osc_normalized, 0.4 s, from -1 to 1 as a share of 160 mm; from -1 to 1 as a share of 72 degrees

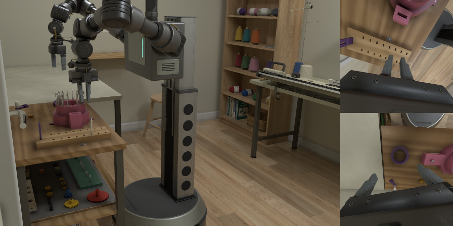R 458 -329 219, 0 0 -100, -24 97 0, 110. L 458 209 164, 0 -1 -100, -99 -12 0, 20. Base. Camera 807 1631 531, -45 -85 -29, -88 47 2

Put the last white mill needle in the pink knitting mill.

[0.000, 0.000, 0.000, 0.000, 0.000, 0.000, -1.00, 0.004, 0.397, -0.239, 0.004, -0.001, -0.095, 0.64, 0.000, 0.000, 0.000]
